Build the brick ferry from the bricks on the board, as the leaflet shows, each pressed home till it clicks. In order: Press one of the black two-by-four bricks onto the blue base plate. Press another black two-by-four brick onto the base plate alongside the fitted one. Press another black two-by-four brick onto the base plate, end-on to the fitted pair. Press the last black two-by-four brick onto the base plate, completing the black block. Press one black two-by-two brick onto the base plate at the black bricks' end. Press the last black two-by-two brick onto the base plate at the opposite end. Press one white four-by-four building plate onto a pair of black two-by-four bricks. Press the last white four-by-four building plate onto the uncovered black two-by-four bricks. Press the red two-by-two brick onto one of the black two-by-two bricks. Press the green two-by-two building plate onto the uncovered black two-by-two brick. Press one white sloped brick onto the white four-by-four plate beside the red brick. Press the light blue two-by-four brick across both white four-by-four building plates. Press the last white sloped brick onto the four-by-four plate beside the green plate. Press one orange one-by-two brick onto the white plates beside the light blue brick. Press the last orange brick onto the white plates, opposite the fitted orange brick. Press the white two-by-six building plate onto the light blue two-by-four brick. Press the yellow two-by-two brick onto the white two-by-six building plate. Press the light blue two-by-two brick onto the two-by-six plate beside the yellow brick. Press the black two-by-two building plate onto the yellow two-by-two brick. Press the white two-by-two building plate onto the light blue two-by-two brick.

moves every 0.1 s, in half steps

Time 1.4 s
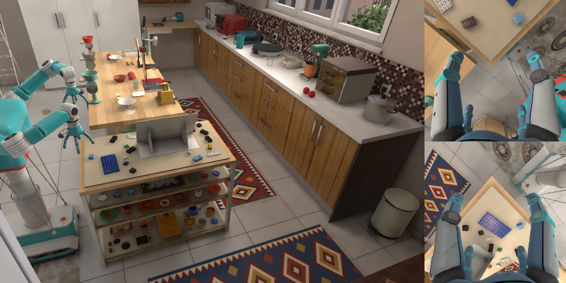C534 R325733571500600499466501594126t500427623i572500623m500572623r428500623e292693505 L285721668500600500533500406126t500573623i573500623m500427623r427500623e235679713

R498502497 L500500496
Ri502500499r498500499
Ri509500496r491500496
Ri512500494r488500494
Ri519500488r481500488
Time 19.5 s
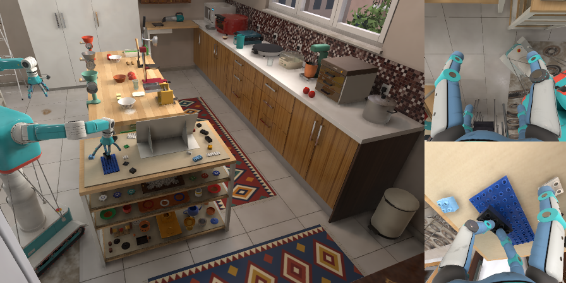C534 R340783619485598488560499420008t500490622i586500615m500511623r414500615e331704556 L207721705500600499591500459126t500573623i573500623m500427623r427500623e135677699

R485506479500536500500
R491518484501526502500
R496528489501518502500
R498522492
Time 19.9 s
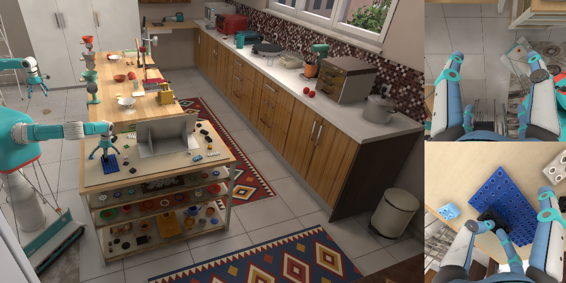C534 R338787617483598491544499410008t500490622i586500615m500511623r414500615e330703553 L207721705500600500591500459126t500573623i573500623m500427623r427500623e135677699

R500510496500502500500
hold
hold
R502504496507502492500
R502504496510504485500
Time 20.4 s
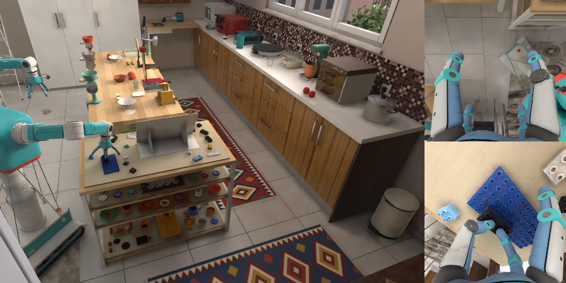C534 R338787617485599493543500410008t500490622i586500615m500511623r414500615e330703552 L207721705500600499591500459126t500573623i573500623m500427623r427500623e135677699

R502508496507504489500
R502514496
R502514496
hold
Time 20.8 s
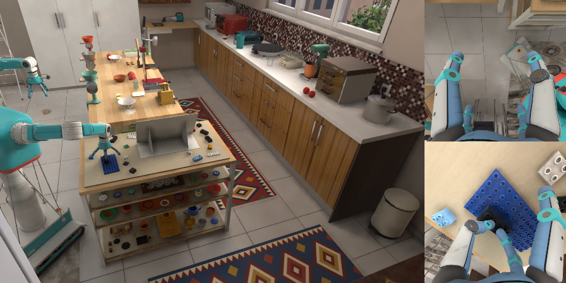C534 R338789617490599496542500409008t500490622i586500615m500511623r414500615e329703551 L207721705500600500591500459126t500573623i573500623m500427623r427500623e135677699

R501506495
hold
hold
R501502497
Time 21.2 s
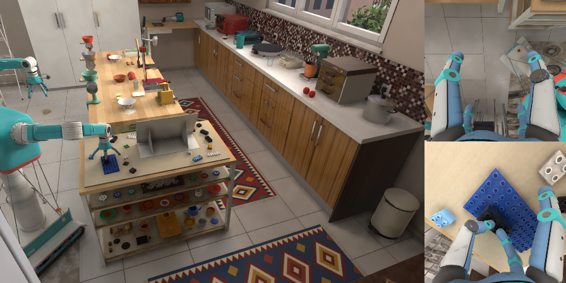C534 R338789617490599496542501409008t500490622i586500615m500511623r414500615e329703551 L207721705500600500591500459126t500573623i573500623m500427623r427500623e135677699

hold
R501502497499498498500
R501504497
R501506497
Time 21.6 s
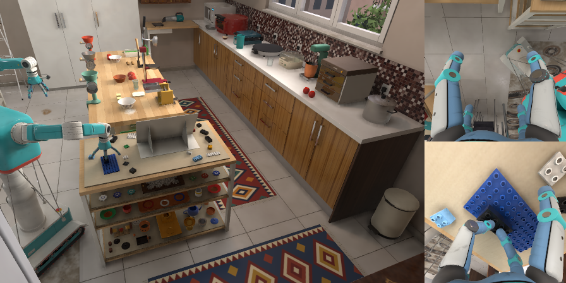C534 R338789617491600495542500409008t500490622i586500615m500511623r414500615e329703551 L207721705500600500591500459126t500573623i573500623m500427623r427500623e135677699

R502512496
R502518496
R501524495
R501528495
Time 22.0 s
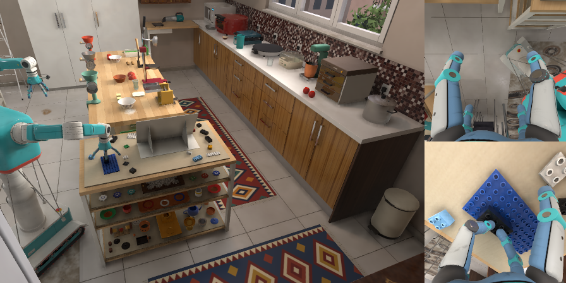C534 R338790617492600496542500409008t500490622i586500615m500512622r414500615e330703552 L206721705500600500591499459126t500573623i573500623m500427623r427500623e135677699

R501530495i499500501m500495498r501500501
Rm500494498
Rt500503499i498500502m500493498r502500502
Ri496500502m500492497r504500502
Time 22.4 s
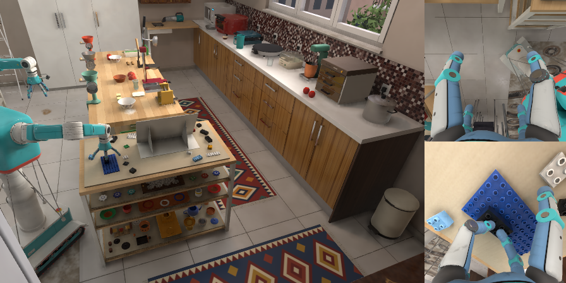C534 R338791618492600496542500409008t500490621i586500616m500512622r414500616e330704552 L206721705500600500591499459126t500573623i573500623m500427623r427500623e135677699

Ri495500503r505500503
Ri495500503r505500503
R501528495
hold
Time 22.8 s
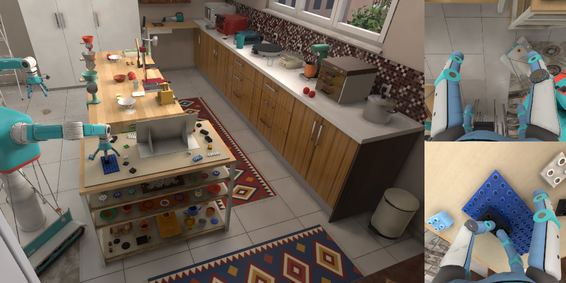C534 R338791618492600496542500409008t500491621i581500619m500512621r419500619e330704552 L206721705500600500591499459126t500573623i573500623m500427623r427500623e135678699

R500530493
R501532495
hold
R503532494499500503500
